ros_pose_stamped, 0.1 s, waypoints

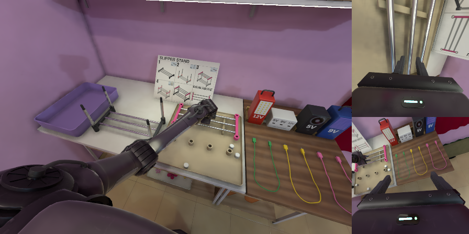R 411 -347 344, 67 11 -73, 0 -99 -15, 110. L 730 133 57, 52 8 -85, 84 13 53, 30. Base. Head 26 45. Camera 127 34 664, 63 31 -71, 44 -90 0
right_pose: {position: {x: 0.4108, y: -0.3471, z: 0.3440}, orientation: {x: -0.930, y: 0.028, z: -0.359, w: 0.071}}
right_gripper: {position: 0.1100}
left_pose: {position: {x: 0.7299, y: 0.1326, z: 0.0567}, orientation: {x: 0.625, y: 0.731, z: 0.209, w: 0.179}}
left_gripper: {position: 0.0296}
base: {forward: 0.0000, left: 0.0000, turn_left: 0.000}
head: {pan: 0.459, tilt: 0.792}

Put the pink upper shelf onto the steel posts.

right_pose: {position: {x: 0.4108, y: -0.3466, z: 0.3440}, orientation: {x: -0.930, y: 0.028, z: -0.359, w: 0.070}}
left_pose: {position: {x: 0.7460, y: 0.1358, z: 0.0320}, orientation: {x: 0.625, y: 0.731, z: 0.209, w: 0.180}}
base: {forward: 0.0001, left: -0.0003, turn_left: 0.000}
head: {pan: 0.455, tilt: 0.792}
